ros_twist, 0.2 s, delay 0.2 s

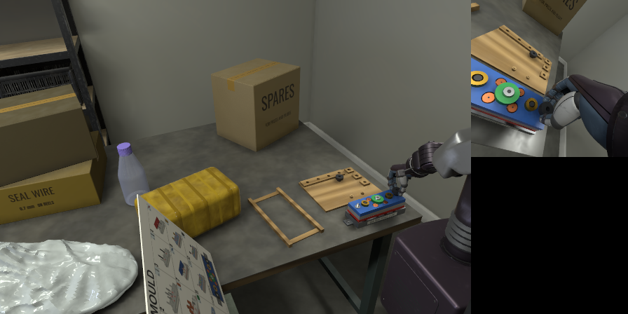R 480 -212 75, 1 0 -100, 100 -6 1, 19, tips 9 20 104, 20 50 105, 5 53 105, -8 35 47, -18 35 43. Base. Camera -256 405 741, 84 -14 -52, -20 -98 -7

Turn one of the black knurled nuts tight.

twist: {linear: {x: 0.000, y: 0.000, z: 0.000}, angular: {x: 0.00, y: 0.01, z: -0.20}}
gripper: {position: 0.004}
thumb: {thumb_x: 0.000, thumb_y: 0.000, thumb_z: 0.000}
index: {index_x: 0.000, index_y: 0.000, index_z: 0.000}
middle: {middle_x: 0.000, middle_y: 0.000, middle_z: 0.000}
ring: {ring_x: 0.000, ring_y: 0.000, ring_z: 0.000}
little: {little_x: 0.000, little_y: 0.000, little_z: 0.000}
cmd_vel: {linear: {x: 0.000, y: 0.000}, angular: {z: 0.00}}
